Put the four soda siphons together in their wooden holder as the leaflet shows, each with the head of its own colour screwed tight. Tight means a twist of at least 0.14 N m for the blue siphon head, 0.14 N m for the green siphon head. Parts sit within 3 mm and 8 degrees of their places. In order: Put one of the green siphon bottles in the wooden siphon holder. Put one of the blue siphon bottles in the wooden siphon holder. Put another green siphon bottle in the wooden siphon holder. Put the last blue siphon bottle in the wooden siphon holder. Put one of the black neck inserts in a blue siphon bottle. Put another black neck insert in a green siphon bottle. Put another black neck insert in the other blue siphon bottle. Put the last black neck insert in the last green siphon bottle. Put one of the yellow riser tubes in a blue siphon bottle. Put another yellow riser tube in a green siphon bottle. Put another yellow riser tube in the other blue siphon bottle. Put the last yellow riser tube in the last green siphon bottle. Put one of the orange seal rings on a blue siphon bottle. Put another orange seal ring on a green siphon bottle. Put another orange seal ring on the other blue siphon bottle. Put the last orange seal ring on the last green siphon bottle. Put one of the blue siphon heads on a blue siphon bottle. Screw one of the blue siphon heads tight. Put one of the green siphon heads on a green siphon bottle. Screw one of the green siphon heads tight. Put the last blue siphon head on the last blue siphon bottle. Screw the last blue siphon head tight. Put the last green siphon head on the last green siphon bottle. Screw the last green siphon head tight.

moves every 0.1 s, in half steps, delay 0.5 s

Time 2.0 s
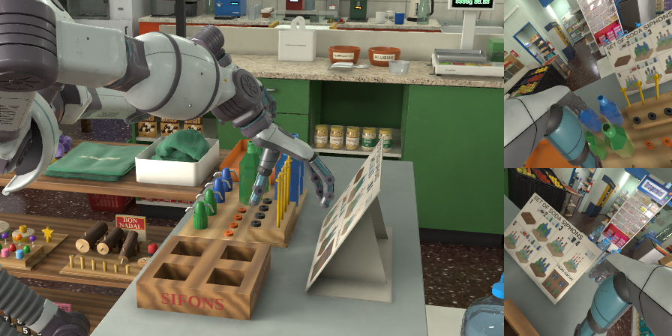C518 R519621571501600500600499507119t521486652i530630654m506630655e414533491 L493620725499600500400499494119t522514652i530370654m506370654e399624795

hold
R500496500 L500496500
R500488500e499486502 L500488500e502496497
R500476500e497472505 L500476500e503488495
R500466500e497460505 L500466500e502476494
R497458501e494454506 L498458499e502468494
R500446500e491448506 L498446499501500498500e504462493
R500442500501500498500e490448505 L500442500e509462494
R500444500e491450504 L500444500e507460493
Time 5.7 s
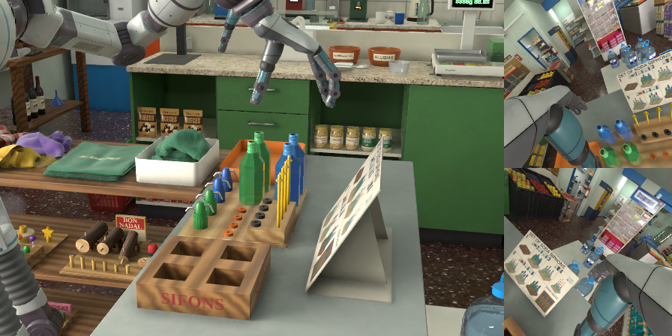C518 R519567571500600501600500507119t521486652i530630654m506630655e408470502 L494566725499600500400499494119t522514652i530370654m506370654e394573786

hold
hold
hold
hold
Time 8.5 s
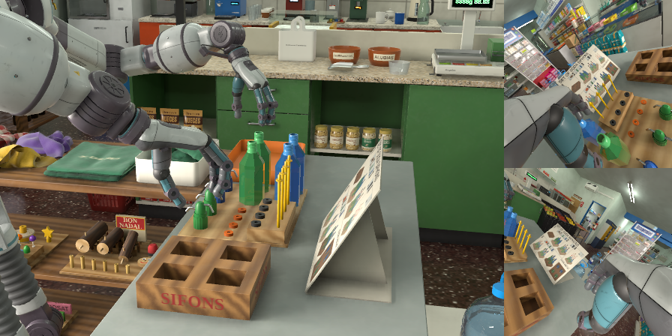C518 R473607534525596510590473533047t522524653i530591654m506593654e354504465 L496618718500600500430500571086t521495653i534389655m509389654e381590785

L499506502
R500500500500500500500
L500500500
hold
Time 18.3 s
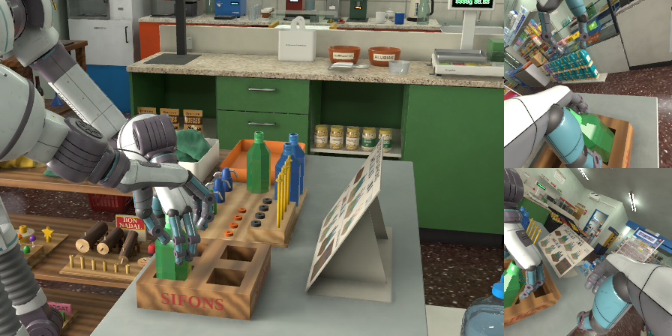C518 R467620529530595513587468538050t522523653i530593654m506593654e347516462 L455653577499600500444500583083t521494653i534390655m509390655e409634703

L505434508
L512426522
L528430553
L539444580
L548454595
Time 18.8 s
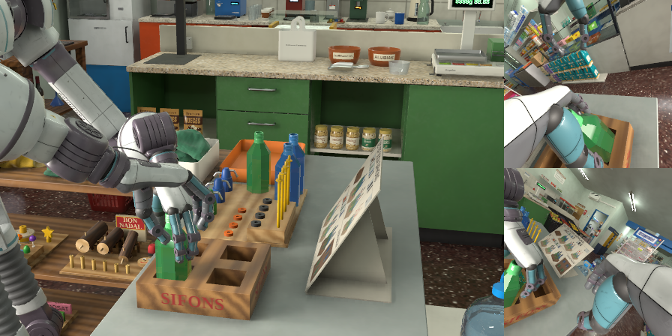C518 R467620529530595513587468538050t522523653i530593654m506593654e347516462 L455651578499600500444500583086t522496653i534389655m510389655e410633703

L551464599
R500500500 L552468600
L552470600500498500500
L551472602
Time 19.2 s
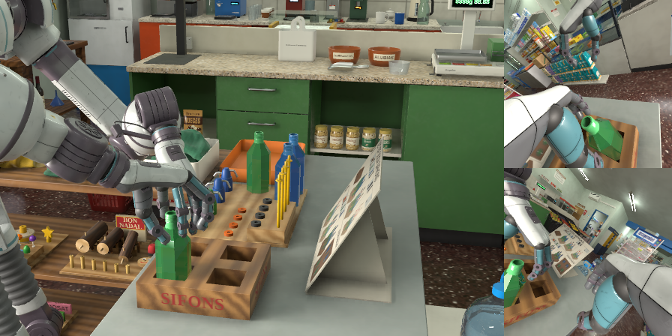C518 R467620529530595513587468538050t522523653i530593654m506593654e347516462 L457637583500600500444500583086t522496653i534389655m510389655e415629705

L553476603
L553476603
L553478603
L553482603
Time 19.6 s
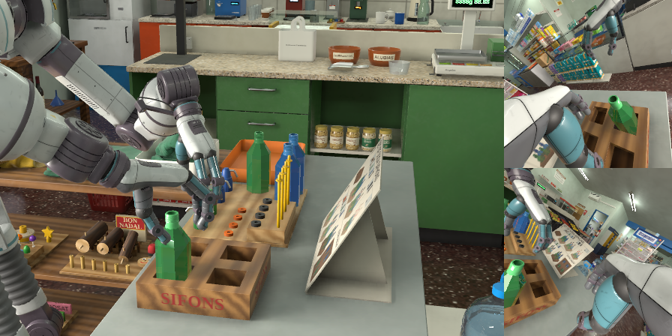C518 R467620530530595513587468538050t522523653i530593654m506593654e347516462 L468629603500600500444500583086t522496653i534389655m509389655e416623721

L553486603
L553486603
L553488603
L555490604
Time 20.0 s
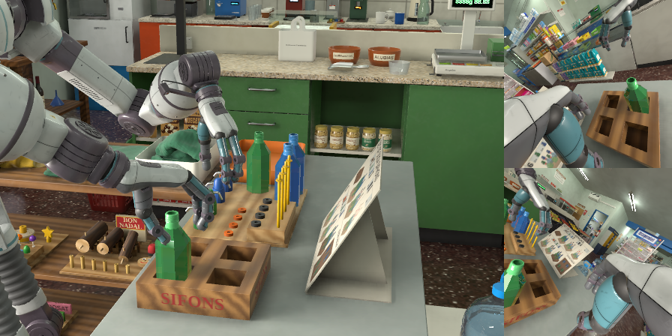C518 R467620529530595513587468538050t522523653i530593654m506593654e347516462 L479624624500600499443501582086t522496653i534389655m509389655e414616736

L553494603
L552496604
L552500604
L553502603
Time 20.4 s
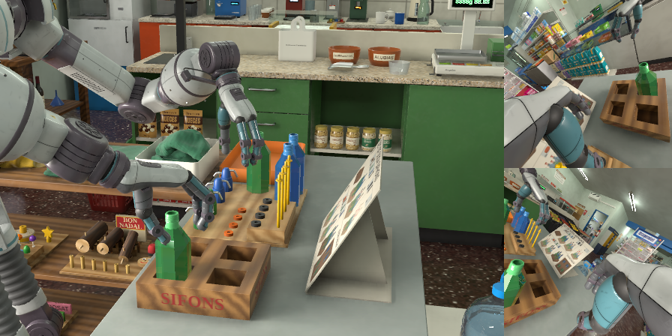C518 R467620529530595513587468538050t522523653i530593654m506593654e347516462 L490620646500600499443500582086t522496653i534389655m509389655e411610749

L555502604
L555506604503498499500
L552508604
L550514601
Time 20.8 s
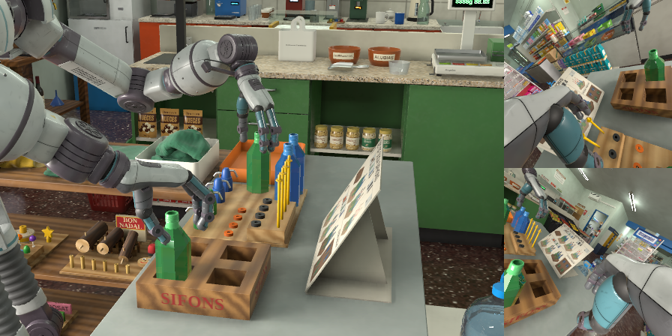C518 R467620529530595513587468538050t522523653i530593654m506593654e347516462 L501619667500600499443500582086t522496653i534389655m509389655e408604758

L547520594
L539530577
L528536553
L515534529
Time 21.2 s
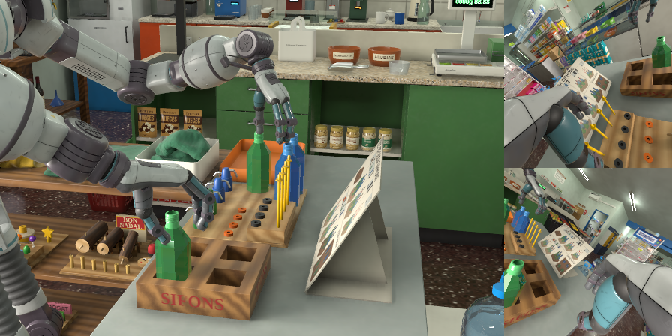C518 R467620529530595513587468538050t522523653i530593654m506593654e347516462 L512619689500600500443500582086t522496653i534389655m509389655e407599763

L505526510
L500512500
hold
hold
